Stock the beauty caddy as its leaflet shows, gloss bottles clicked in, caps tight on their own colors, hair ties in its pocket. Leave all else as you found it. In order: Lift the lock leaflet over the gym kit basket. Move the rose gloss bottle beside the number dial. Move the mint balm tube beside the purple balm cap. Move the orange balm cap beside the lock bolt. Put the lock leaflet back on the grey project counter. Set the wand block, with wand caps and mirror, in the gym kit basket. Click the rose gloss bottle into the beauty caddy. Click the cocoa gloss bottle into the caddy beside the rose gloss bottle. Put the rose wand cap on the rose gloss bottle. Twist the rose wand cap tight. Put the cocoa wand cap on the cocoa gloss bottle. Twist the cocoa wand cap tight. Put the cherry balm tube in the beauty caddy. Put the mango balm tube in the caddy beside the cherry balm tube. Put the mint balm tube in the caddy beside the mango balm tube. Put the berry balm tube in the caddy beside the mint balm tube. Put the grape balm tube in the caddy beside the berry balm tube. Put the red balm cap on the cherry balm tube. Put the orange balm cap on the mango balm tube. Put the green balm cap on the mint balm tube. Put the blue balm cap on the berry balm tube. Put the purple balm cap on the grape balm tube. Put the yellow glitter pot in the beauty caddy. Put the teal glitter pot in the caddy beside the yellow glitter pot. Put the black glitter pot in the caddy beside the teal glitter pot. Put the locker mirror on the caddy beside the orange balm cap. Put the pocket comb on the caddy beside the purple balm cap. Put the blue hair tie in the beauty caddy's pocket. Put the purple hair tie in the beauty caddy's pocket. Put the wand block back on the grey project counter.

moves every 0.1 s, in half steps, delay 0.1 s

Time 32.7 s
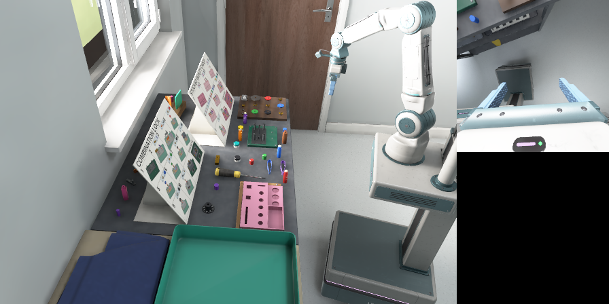C538 R618708639501600499532500595110e659605576

hold
B500500503
B500500511
B500500523
B500500536
R498500498 B500500547
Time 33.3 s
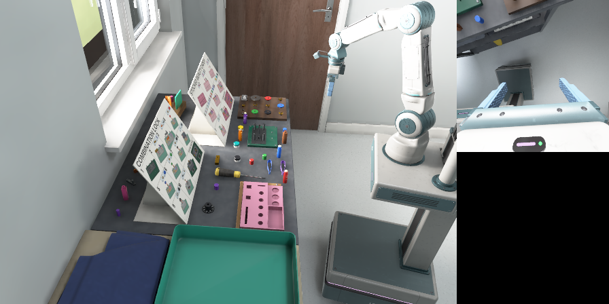C538 R615709636501600499528500596110e658605575

B500500556
B500500563
B500500569
B500500575
R498500500 B500500579
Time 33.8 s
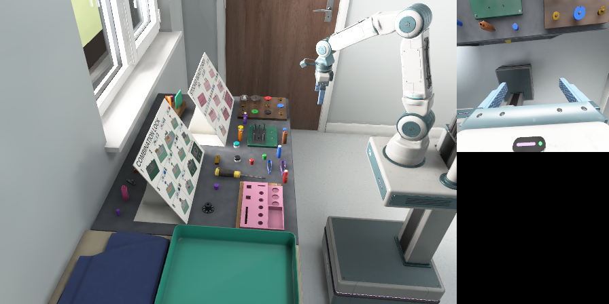C538 R597709617501600500507500600110e653605568

B500500581
B500500582
B500500580
B500500577
B500500571
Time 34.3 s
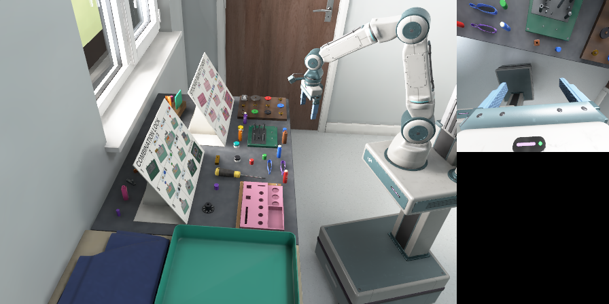C538 R579709583501600500475500597110e648605553

B500500565
B500500557
B500500547
R502500502 B500500537
B500500526
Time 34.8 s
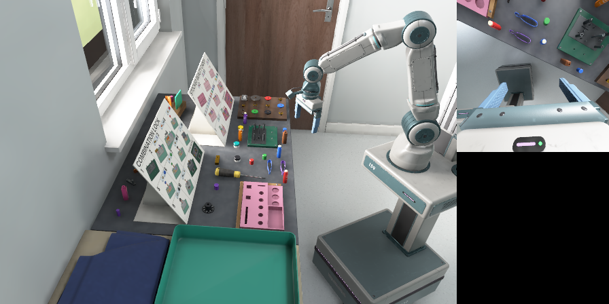C538 R575709562501600500457500590110e648605546

B500500514
R500498502 B503500504
B515500500
B531500499
B544500500
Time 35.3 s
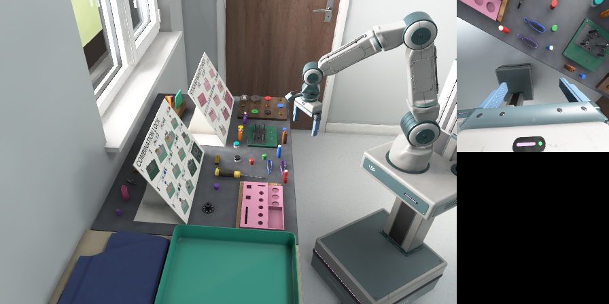C538 R569708556500600500454500589110e643605541

B551500500
B551500500
B544500500
B530500500
B513500500
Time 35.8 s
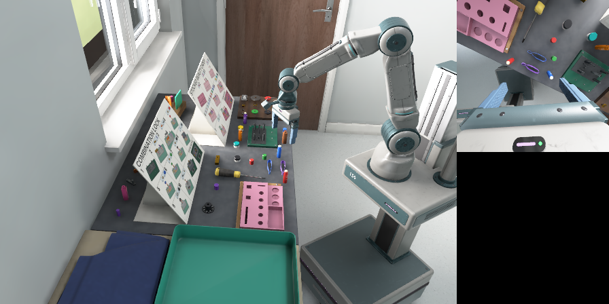C538 R549709545501600500454500589110e625605532

B504500493
B504500481
B508500465
R498502502 B513499452
B516499441
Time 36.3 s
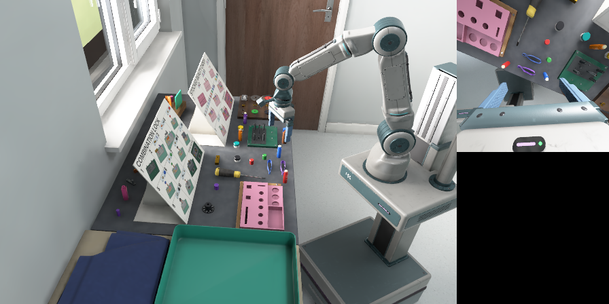C538 R546708553501600500461500592110e618605532

B518499433
B520499427
B521498423
B521498423
B520498426
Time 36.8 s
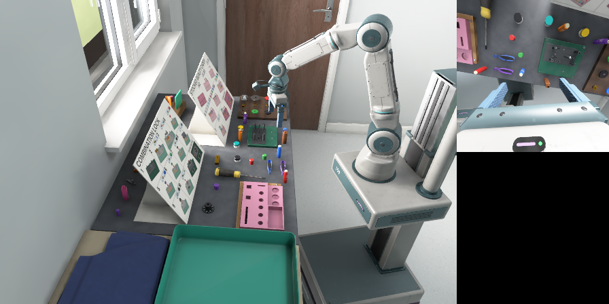C538 R545708580501600500487500599110e610605541

R502500500 B519499433
B517499440
R500500500 B514499450
B511499461
B507500475
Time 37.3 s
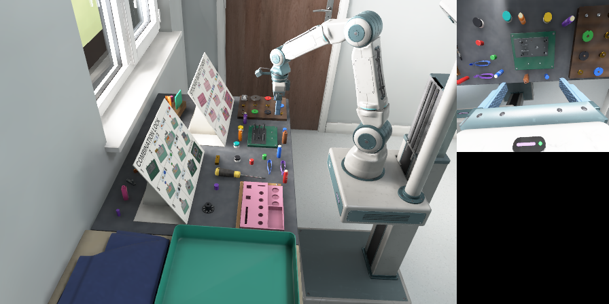C538 R550709601501600499508500600110e605605549

B503500489
R498500498
hold
hold
hold
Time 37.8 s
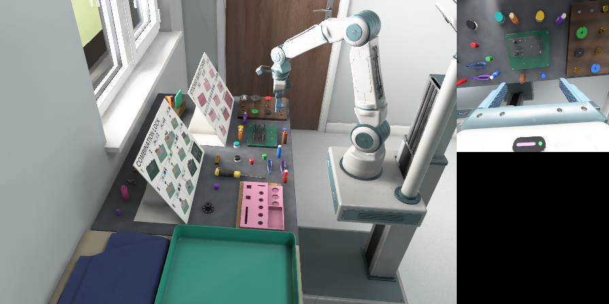C538 R550709602501600500510500599110e604605550

hold
B503500501
B512500503
B522500506
B524500507
B514500506
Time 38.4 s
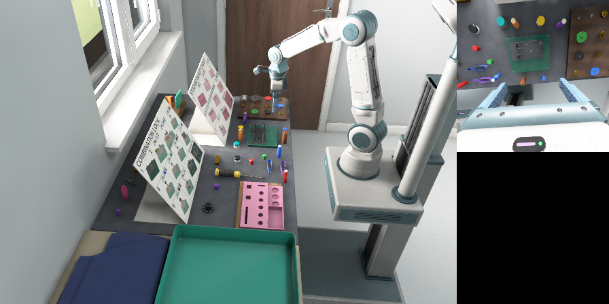C538 R546708602501600500510500600110e600605550

hold
hold
hold
hold
hold
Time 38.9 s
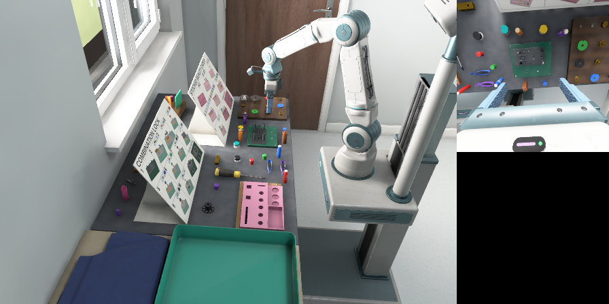C538 R541709602501600500508500600110e596605550

R491496492502494500500 B500500500
R479492484504486501500
R457486469506476499500
R441480458506470499500
R434480451506470501500
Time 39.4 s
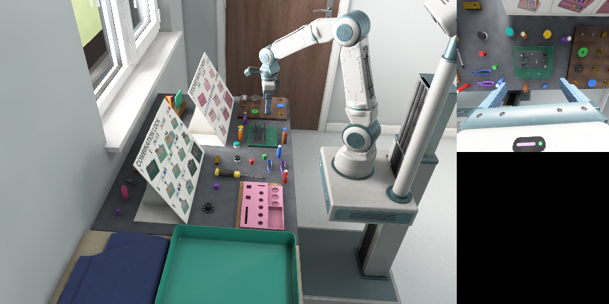C538 R537707598501600502499498600110e596605549

R439480456506474501500
R453484467504480501500
R464488475502486500500
R459486470504484501500
R445482459506476503494
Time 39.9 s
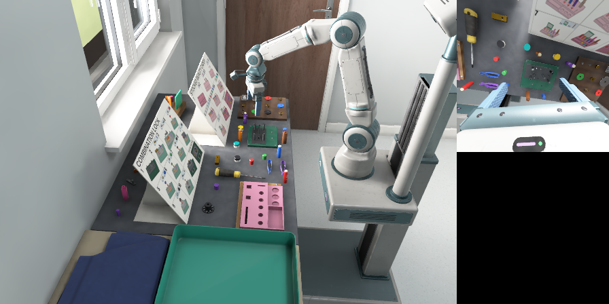C538 R522702588499600507477494597110e592605546

R427478445506468503500
R418472439507464503489
R414470437507462503500
R420472440507462505494
R436478453507468505500
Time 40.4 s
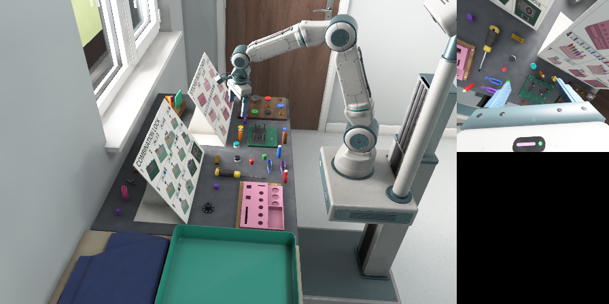C538 R504696574494599512451487586095e586607544

R452484464505476505495
R463488470504480503500
R461488470504480503491
R443484458503476505500
R425482445505468507495
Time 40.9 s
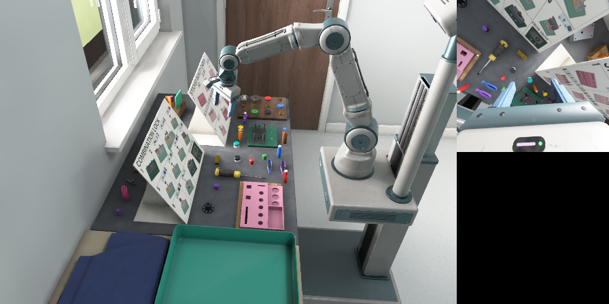C538 R490691564488598514433482572075e581609543

R414482437505464507500
R410482436505466507500
R410484436503468507500
R416488439503472507500
R432492452503478507500
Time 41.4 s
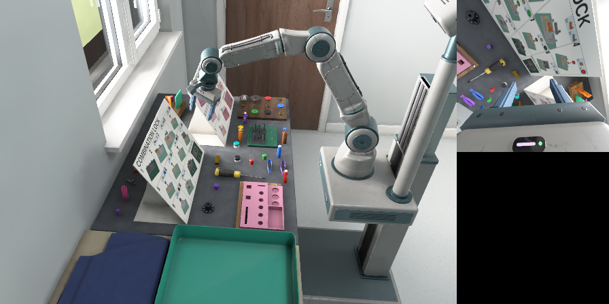C538 R468687548479597513416475548070e567616541

R450494464501484504500
R461496472501488504500
R459496470501488504500
R443494458501482504500
R424492449501476506500
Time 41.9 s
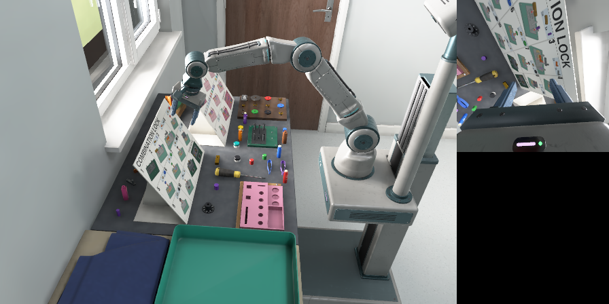C538 R454685538473596511410471534070e557623539

R421494446501474506500
R429494448501474506500
R446494461501478506500
R466498475501484504500
R485498491
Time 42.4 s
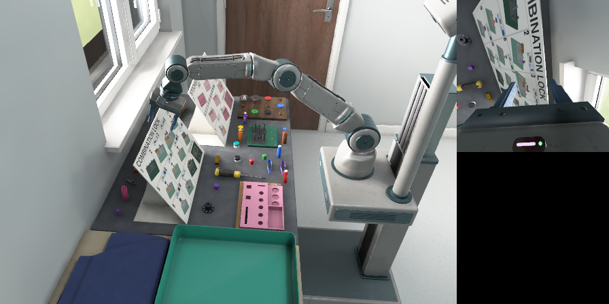C538 R435684524467594504406467512070e540641532

R494498497500498502500
hold
hold
R498514502500500502500
R492528500499498504500
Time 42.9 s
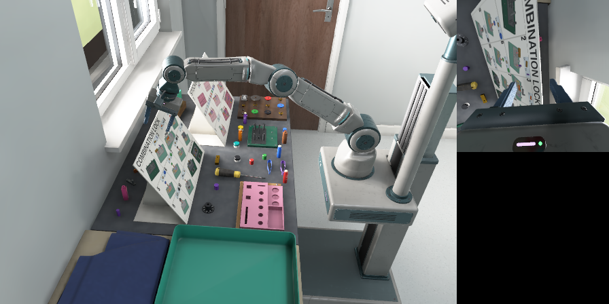C538 R433683523466594504407466510070e540642532

R487540502
R484544501
R484542501
R485534501
R492520500
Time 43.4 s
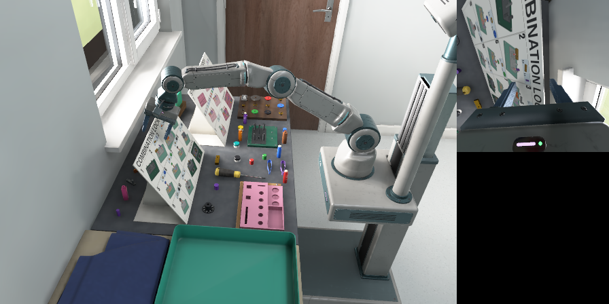C538 R430693524465593503407464509070e538644533

hold
hold
hold
R502500502500500500460
R502500500500500500460
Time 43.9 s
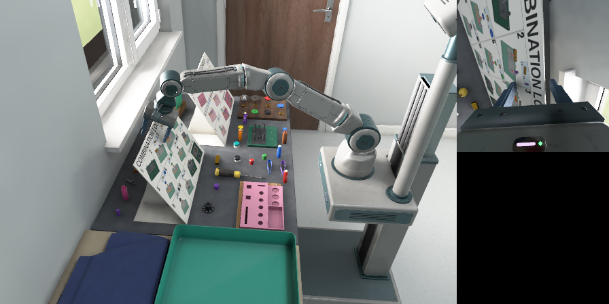C538 R429696524464593503407464509069e537646533

R500498500500500500460
R496502499502500502490
R496506501502500502490
R500502500502500502490
R508496500500500500490
